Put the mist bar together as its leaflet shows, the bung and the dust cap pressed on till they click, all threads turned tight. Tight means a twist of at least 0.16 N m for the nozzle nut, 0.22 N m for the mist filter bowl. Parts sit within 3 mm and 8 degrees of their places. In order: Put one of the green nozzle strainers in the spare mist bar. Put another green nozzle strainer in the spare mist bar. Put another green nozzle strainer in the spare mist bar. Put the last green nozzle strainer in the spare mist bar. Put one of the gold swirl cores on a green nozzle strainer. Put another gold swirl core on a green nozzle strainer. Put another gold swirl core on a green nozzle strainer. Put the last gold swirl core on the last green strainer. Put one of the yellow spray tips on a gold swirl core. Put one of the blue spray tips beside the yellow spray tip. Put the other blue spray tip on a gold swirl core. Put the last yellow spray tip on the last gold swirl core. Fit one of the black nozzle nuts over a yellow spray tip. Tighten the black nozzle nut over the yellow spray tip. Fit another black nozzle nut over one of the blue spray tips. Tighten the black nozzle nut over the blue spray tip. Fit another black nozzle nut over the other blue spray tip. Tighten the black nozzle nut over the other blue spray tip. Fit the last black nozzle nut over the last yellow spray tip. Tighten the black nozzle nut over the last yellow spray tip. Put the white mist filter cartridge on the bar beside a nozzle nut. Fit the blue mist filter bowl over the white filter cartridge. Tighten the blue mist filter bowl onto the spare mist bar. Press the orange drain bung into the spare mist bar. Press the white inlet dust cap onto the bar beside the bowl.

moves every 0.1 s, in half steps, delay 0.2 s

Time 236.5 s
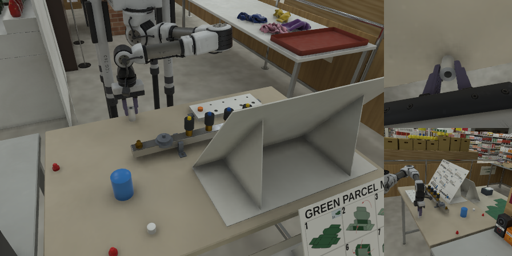C537 R442652474500600500407500462027e527586506

R521436473
R539430452
R551440431
R563458417
R568470411
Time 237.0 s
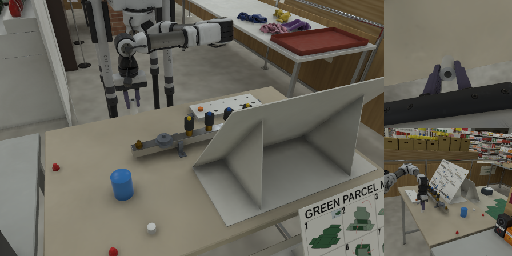C537 R450637463500600500407500462027e528581510

R570476409
R570478409
R570478409
R568478408
R564484416
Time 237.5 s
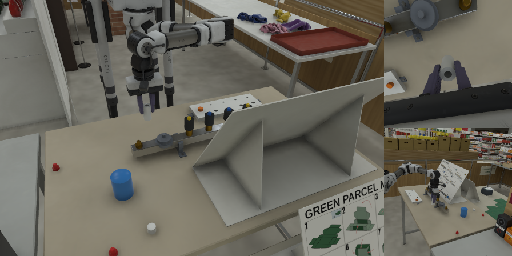C537 R468631441499600500407499462027e528581510

R555496426
R540508447
R522518471
R508518488
hold
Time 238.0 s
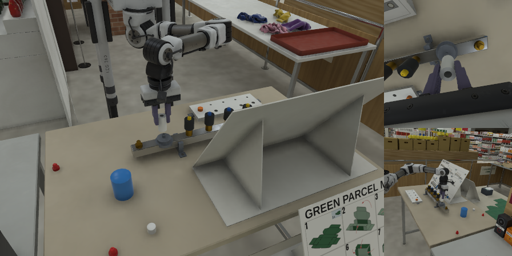C537 R478631427499600500407499462027e526581505

hold
hold
R499502502
R499504502
R499508502
R500510500
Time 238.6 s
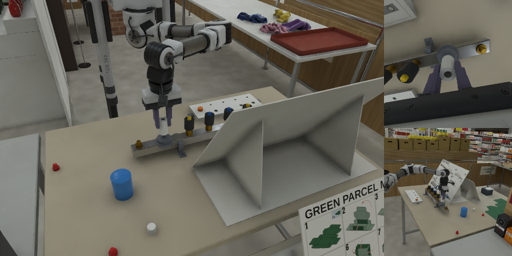C537 R478632427500600500407500462027e526582504

R500512500
R500510500
R500510500
R500510500
R500510500
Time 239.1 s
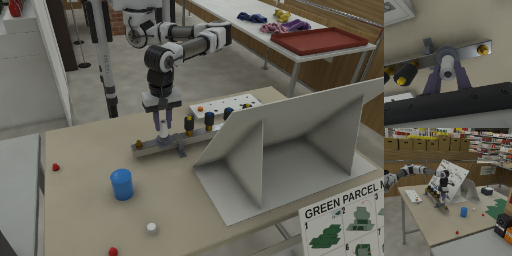C537 R478635427500600500407500462027e526583504

R500510500
R500510500
hold
hold
R500504500500500500514
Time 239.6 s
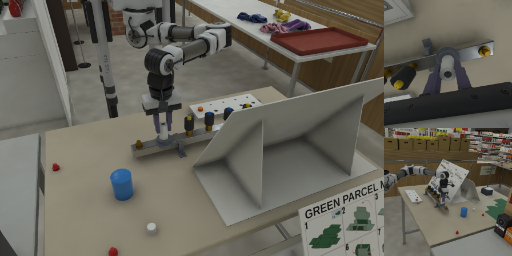C537 R478637427500600500407500462027e526584504

hold
hold
hold
R500498500
R499486502
R498470499500498500500
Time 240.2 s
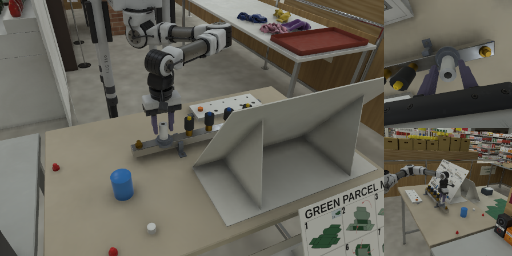C537 R478637427500600500407500462041e526585505

R497448492500484500500
R490434481500466500500
R475450458500434500500
R464478435500408500533
R457504421500392500500
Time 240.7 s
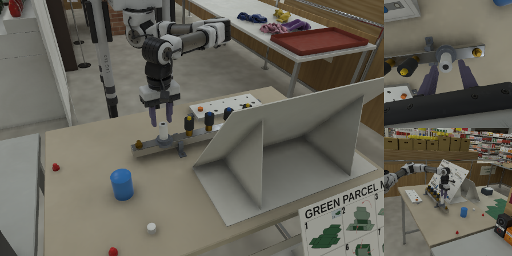C537 R475626422500600500424500435041e523578501

R455510420500388500500
R455512420498388499500
R455512420498388499500
R455514420497388500500
R455514420497388500500
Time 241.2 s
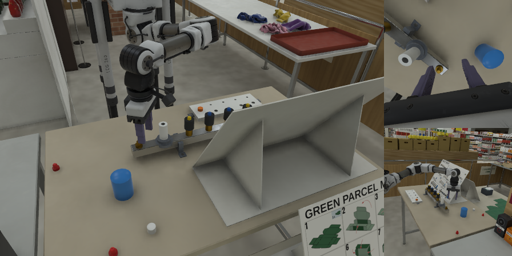C537 R463628402500600501510501401074e508575483

R457516421497390500500
R459518425498394499500
R465524436498406499500
R473528451498424499500
R485528471497454500500
